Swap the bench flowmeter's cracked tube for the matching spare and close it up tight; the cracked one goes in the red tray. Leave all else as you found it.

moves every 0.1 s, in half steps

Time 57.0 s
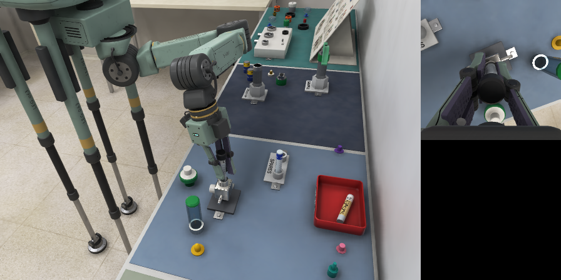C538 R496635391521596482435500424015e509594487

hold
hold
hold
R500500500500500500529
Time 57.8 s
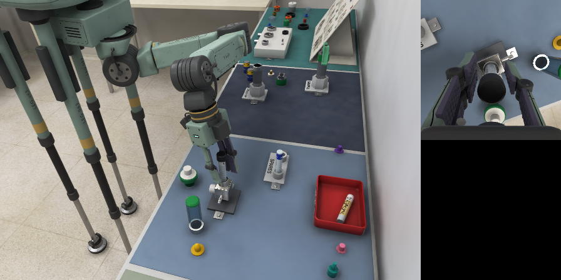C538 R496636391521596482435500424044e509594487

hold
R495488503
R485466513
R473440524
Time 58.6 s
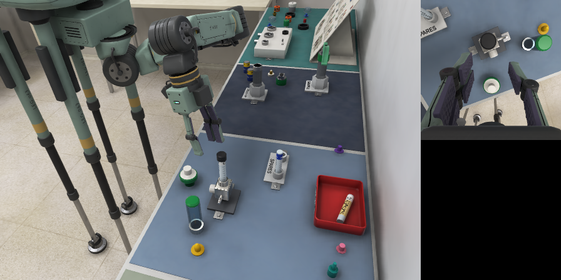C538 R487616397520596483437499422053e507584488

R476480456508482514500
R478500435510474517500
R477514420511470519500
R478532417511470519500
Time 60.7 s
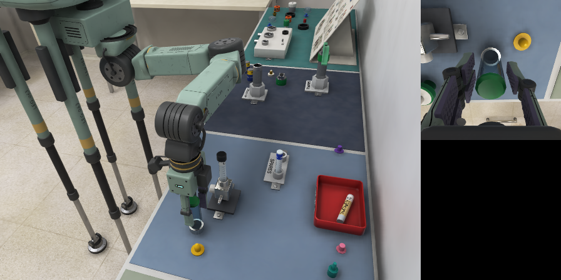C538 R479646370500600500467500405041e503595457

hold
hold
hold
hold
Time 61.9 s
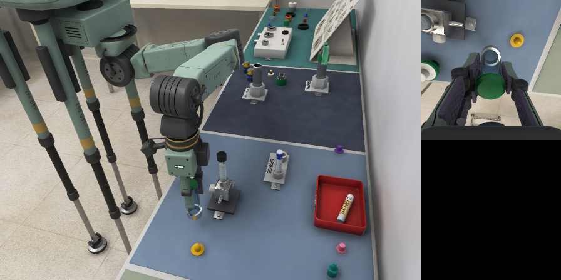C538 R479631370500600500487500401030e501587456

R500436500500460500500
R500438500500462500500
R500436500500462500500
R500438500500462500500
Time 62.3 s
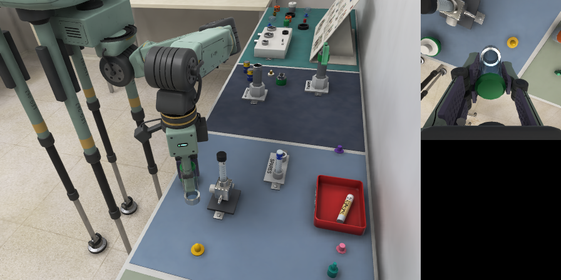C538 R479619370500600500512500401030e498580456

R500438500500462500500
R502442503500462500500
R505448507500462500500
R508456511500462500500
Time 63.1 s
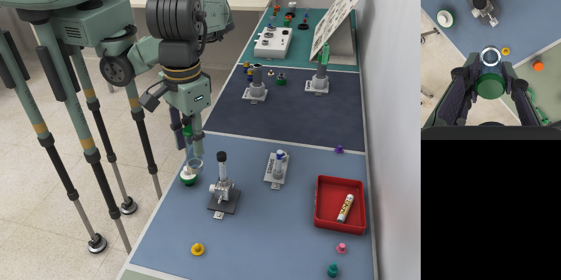C538 R483600375500600500564500423030e495568460

R532496538500462500500
R532496538500462500500
R532496538501462502500
R532498538501462502500
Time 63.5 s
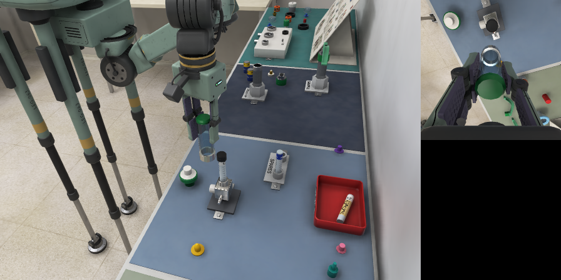C538 R490599383500600500583500444030e497566469

R530500538500464500500
R527500535502468499500
R523504528502474499500
R514518517500484500500
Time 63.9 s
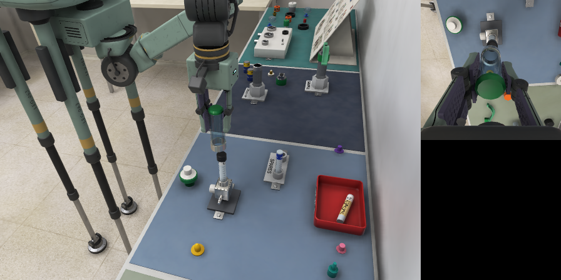C538 R495599390500600500593500464030e498565476

R507528507500492500500
R504522502
hold
hold
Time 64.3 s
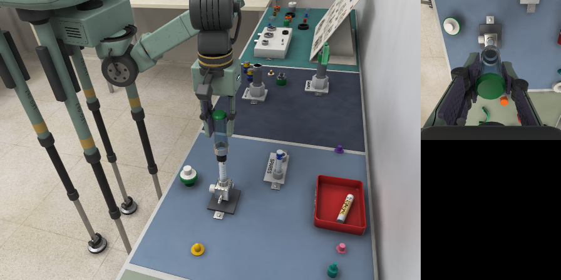C538 R496603391500600500595500468030e499567478

hold
R500516500
R500534500
R500552500
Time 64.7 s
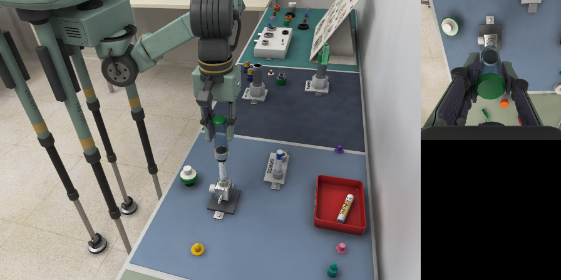C538 R496608391500600500595500468030e500568479

R500560500
R500570500
R500574500
R500560500
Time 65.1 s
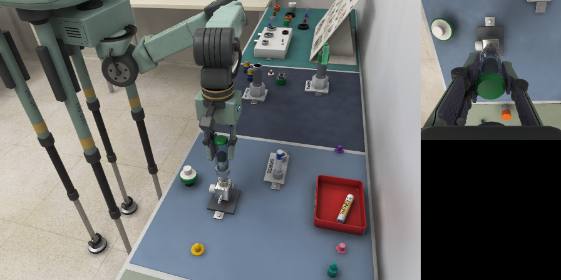C538 R496622391500600500595500468030e503574480

R500544500
R500530500
R500522500
R500512500
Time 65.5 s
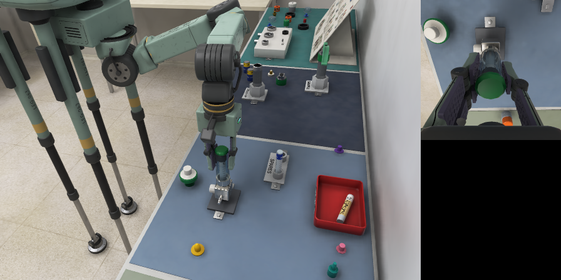C538 R496628391500600500595500468030e504577481

R500504500
hold
hold
R501502502500540500500
R501502502500582500500
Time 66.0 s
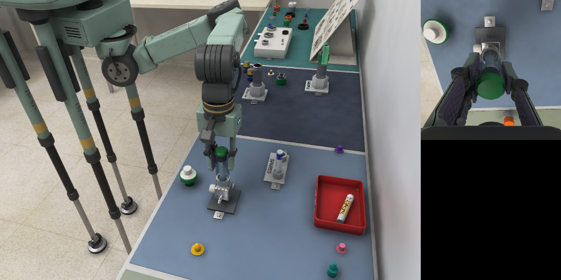C538 R496628391500600500591500459030e505578481

R501502502500604500500
R500502500500606500500
R500502500500606500500
R500502500500608500500
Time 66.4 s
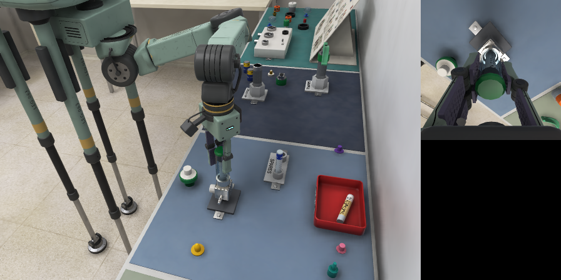C538 R496628391500600500550500413030e506584479

R501502502500606500500
R501502502500606500500e500498503
R501502502500606500500
R500502500500608500500
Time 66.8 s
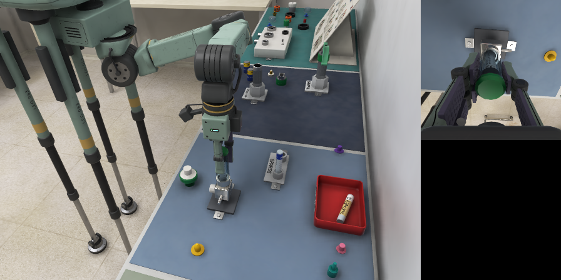C538 R496628391500600500468500405030e507585479

R500502500500606500500e503510500
R500502500500606500500e497486507
R500502500499606498500
R501502502500600500500
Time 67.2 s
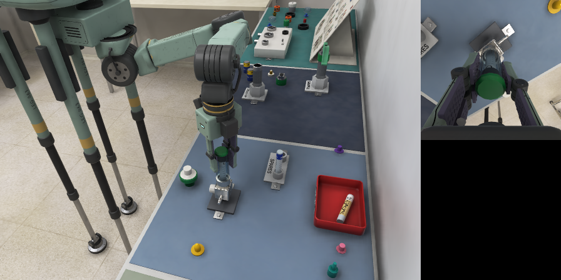C538 R496628391500600500417500444030e507585479

R500502500500578500500
R500502500500550500510
R500502500500524500500
hold
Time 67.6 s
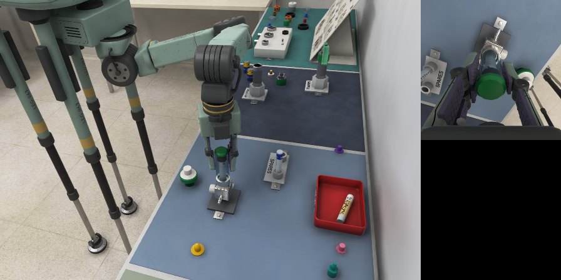C538 R496628391500600500400500490035e507588479

hold
R500500500500492500500
R500500500500454500500
R500500500500414500500
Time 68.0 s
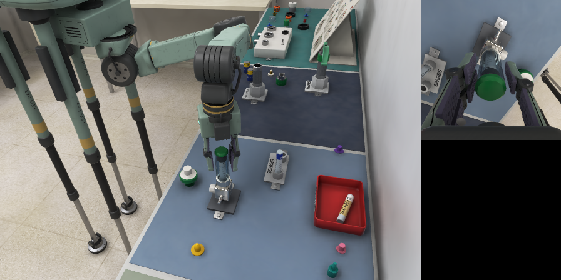C538 R496628391500600500402500479040e507587479

R500498500500392500500
R500498500500388500500
R502500499500386500500
R500500500500388500500
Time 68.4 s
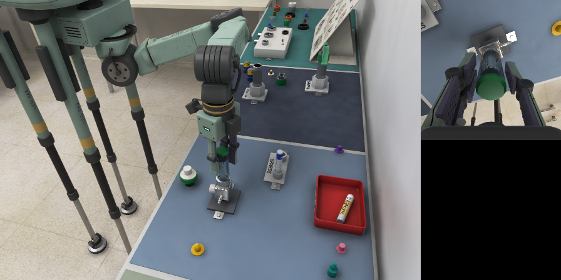C538 R496628391500600500446500416040e506582480

R500500500498388501500
R500500500498386501500e487464507
R502500499500386500500e492480503
R500498500500386500500e498494501
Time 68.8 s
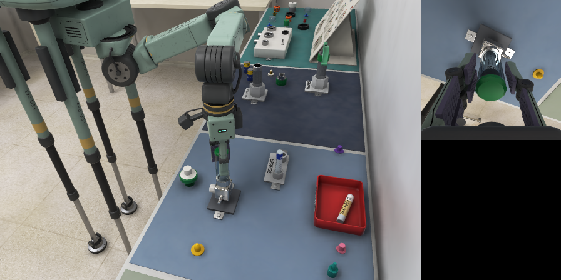C538 R496628391500600500522500402040e504576481

R500500500500386500500
R501500502500386500500e501502502
R501500502500386500500
R500500500500388500500e498498501
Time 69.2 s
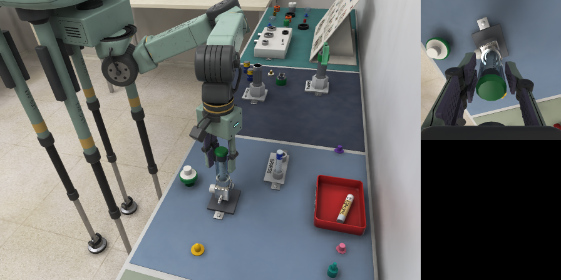C538 R496628391500600500580500440040e504576481

R500498500500386500500e500502500
R498500501500388500500
R500502500500386500500e503506500
R500500500500386500500e503504500
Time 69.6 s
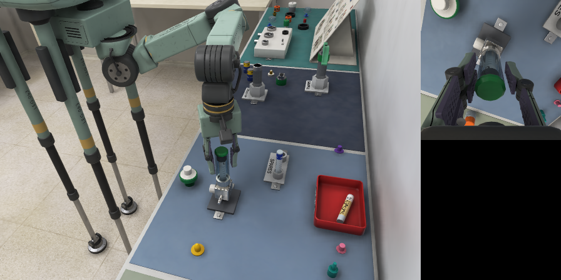C538 R496628391500600500597500526040e504576481

R500500500498386501500e501500502
R500500500500384500500e500500500
R498500501500388500500
R500500500500388500500e503508500
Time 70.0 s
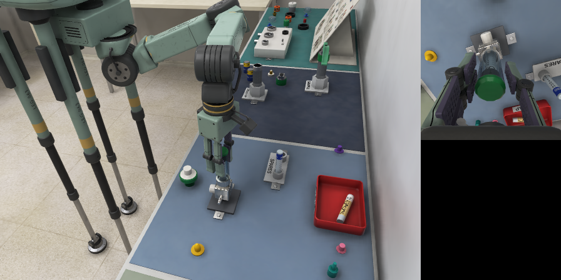C538 R496628391500600500549500587040e504576481

R501498502500386500500
R500500500501388502500e499498498
R500500500500388500500e502504499
R499502498500386500500
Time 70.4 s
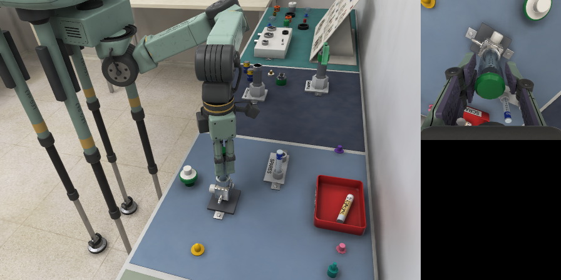C538 R496628392500600500471500596040e504576481

R500502500500388500500
R500498500500390500500e498496501
R500498500500416500500
R500500500498448501500e503508498
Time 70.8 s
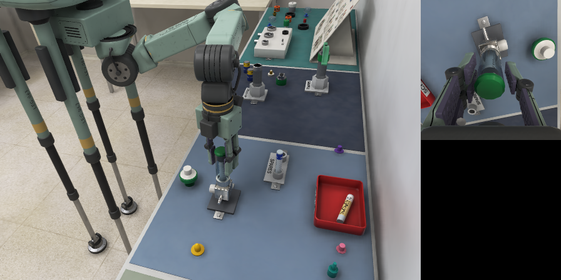C538 R496628391500600500415500553040e503575481

R500500500500476500500
hold
hold
R500500500500502500480
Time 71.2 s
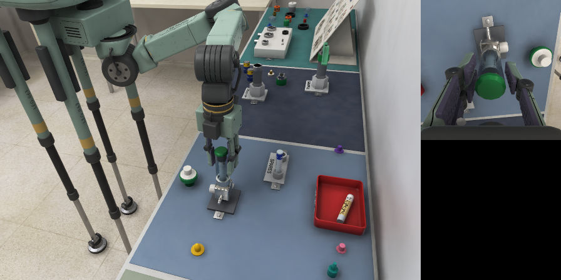C538 R496628391500600500410500543040e503575481

hold
R500500500500500500500
hold
hold
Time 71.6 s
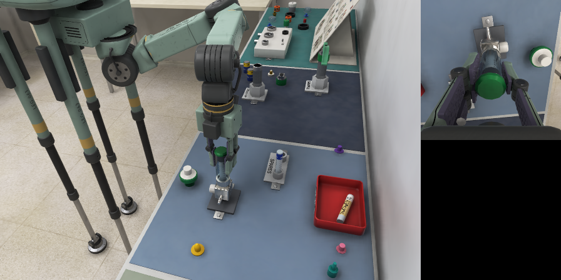C538 R496628391500600500410500543031e503575481

hold
hold
hold
R500500500500544500500
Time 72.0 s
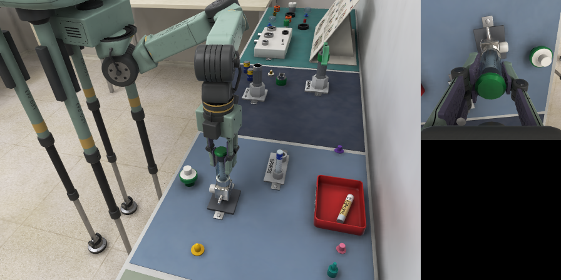C538 R496628391500600500410500543030e503575481

R500500500500590500500
R500500500500614500500
R500500500500614500500
R500500500500612500500e511534495
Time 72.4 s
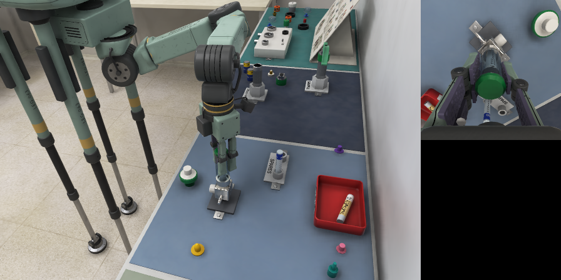C538 R496628391500600500459500591030e505580481

R500500500500612500500
R498500501500614500500
R498500501500612500500
R498500501500612500500e502504499
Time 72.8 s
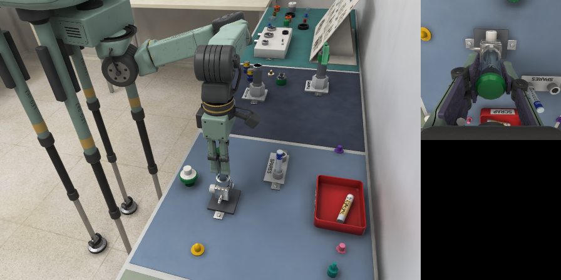C538 R496628391500600500537500593030e507586479

R498500501500614500500
R498500501500614500500
R500500503500614500500e497492500
R501500502502612499500
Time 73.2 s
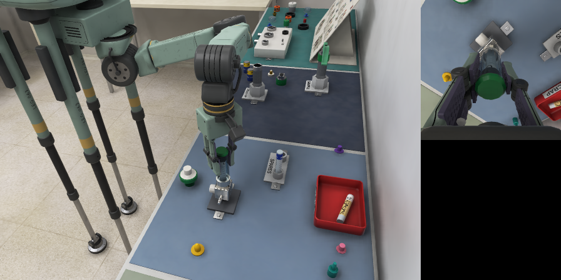C538 R496628391500600499588500547030e507586479

R501500502502612499500
R501500502502614499500e499496498
R501500502502614499500e497486502
R501500502502614499500
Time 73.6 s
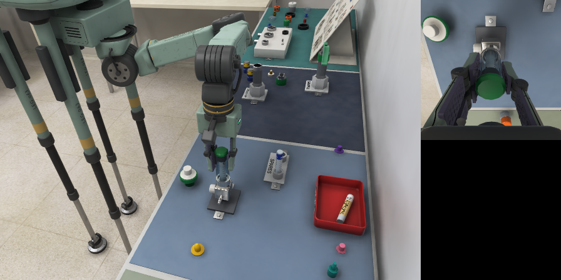C538 R496628391500600499592500460030e507585479

R501500502502614499500e502508499
R501500502500612500500e498492501
R501500502499612498500
R501502502499612498500e501502502
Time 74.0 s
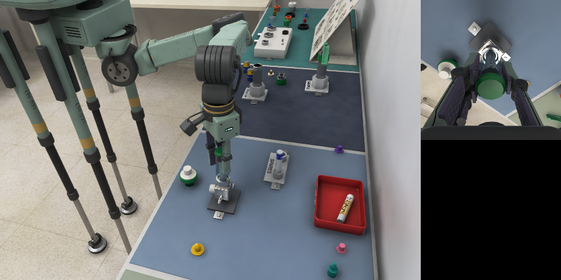C538 R496628391500600500536500407030e507586479

R501500502499614498500e498492504
R501500502500614500500
R501500502500614500500
R500500500499614498500e498494501
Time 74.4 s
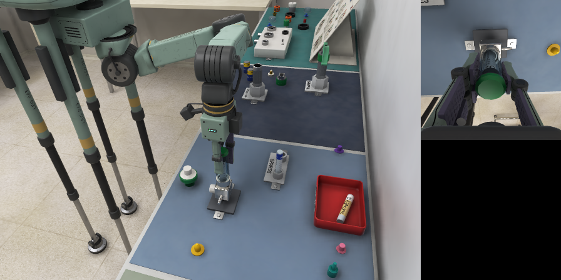C538 R496628391500600500457500410030e507587479

R500500500499614498500
R500500500500612500500
R500500500500608500500e504518495
R500500500500582500500
